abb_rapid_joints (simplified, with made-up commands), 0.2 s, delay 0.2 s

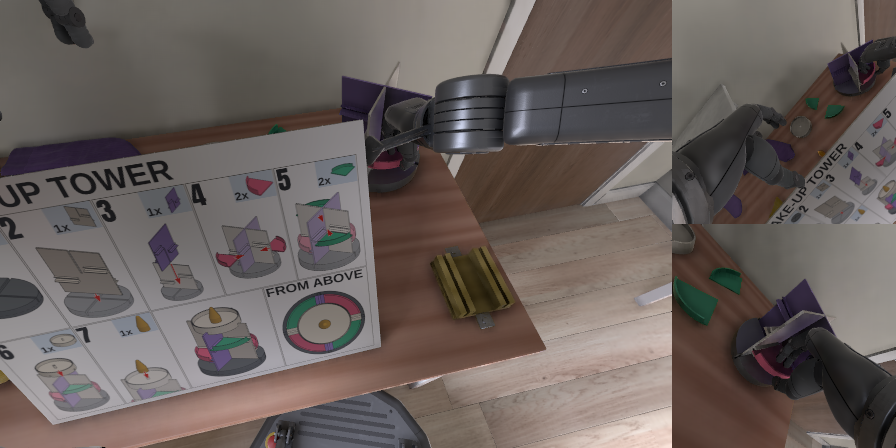R joints 118 28 -114 111 52 -56 73, 547 -44 86, 18 -7 -98, 90 42 14, 21, tips 15 29 125, 24 65 125, 6 65 126, -10 41 66, -21 40 59. L joints 18 121 38 124 116 -79 49, 343 267 351, 0 0 -100, -100 0 0, 87, tips 15 5 124, 23 -95 126, 6 -99 125, -10 -40 67, -21 -39 60. Torso joints 185. Base. Head 7 48. Camera 148 10 474, 53 8 -84, 12 -99 -2
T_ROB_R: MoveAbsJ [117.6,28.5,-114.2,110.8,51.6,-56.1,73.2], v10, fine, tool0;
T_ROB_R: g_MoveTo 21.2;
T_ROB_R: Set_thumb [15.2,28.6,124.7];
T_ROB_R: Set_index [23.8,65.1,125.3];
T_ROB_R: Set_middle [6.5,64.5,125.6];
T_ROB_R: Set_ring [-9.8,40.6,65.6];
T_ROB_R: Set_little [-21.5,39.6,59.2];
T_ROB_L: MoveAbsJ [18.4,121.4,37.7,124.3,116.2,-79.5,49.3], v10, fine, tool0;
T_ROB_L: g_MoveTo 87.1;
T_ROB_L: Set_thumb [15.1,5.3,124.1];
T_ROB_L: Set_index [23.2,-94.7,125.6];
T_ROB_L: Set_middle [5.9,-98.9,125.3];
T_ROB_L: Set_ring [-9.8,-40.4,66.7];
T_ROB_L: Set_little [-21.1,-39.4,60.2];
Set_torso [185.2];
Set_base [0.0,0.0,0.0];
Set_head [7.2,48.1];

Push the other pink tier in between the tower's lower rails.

T_ROB_R: MoveAbsJ [123.2,33.5,-112.7,115.9,61.2,-56.1,68.3], v200, fine, tool0;
T_ROB_R: Set_thumb [15.1,28.8,124.7];
T_ROB_R: Set_index [23.8,65.6,124.9];
T_ROB_R: Set_middle [6.5,64.6,125.6];
T_ROB_R: Set_ring [-9.8,40.5,64.8];
T_ROB_R: Set_little [-21.2,39.5,58.6];
T_ROB_L: MoveAbsJ [33.4,109.8,35.3,123.2,117.3,-97.5,43.5], v300, fine, tool0;
T_ROB_L: g_MoveTo 48.4;
T_ROB_L: Set_thumb [15.0,-16.8,124.4];
T_ROB_L: Set_index [23.9,-75.2,125.5];
T_ROB_L: Set_middle [5.8,-79.1,125.3];
T_ROB_L: Set_ring [-9.8,-40.5,66.3];
T_ROB_L: Set_little [-20.9,-39.5,60.1];
Set_torso [186.3];
Set_base [0.1,0.0,0.0];
